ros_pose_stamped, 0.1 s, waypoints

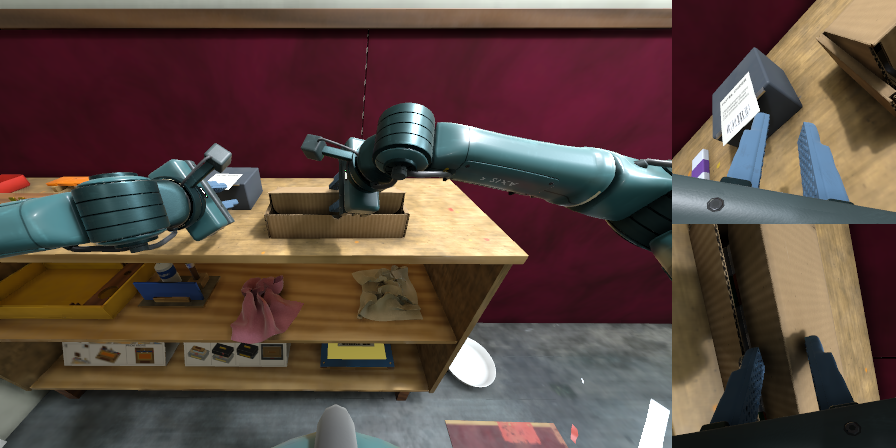R 510 0 93, 65 36 -66, 71 1 71, 35. L 502 212 98, 92 0 -40, -34 -51 -79, 25. Base. Head 0 34. Camera 117 0 297, 83 0 -56, 0 -100 0
right_pose: {position: {x: 0.5103, y: 0.0005, z: 0.0931}, orientation: {x: 0.588, y: 0.697, z: 0.383, w: 0.146}}
right_gripper: {position: 0.0348}
left_pose: {position: {x: 0.5025, y: 0.2123, z: 0.0984}, orientation: {x: -0.728, y: 0.411, z: -0.477, w: 0.272}}
left_gripper: {position: 0.0252}
base: {forward: 0.0000, left: 0.0000, turn_left: 0.000}
head: {pan: -0.001, tilt: 0.600}

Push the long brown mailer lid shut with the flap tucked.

right_pose: {position: {x: 0.5116, y: -0.0002, z: 0.0914}, orientation: {x: 0.592, y: 0.697, z: 0.377, w: 0.147}}
right_gripper: {position: 0.0334}
left_pose: {position: {x: 0.5074, y: 0.2283, z: 0.1012}, orientation: {x: -0.708, y: 0.440, z: -0.468, w: 0.294}}
left_gripper: {position: 0.0302}
base: {forward: 0.0003, left: 0.0000, turn_left: 0.000}
head: {pan: -0.004, tilt: 0.599}
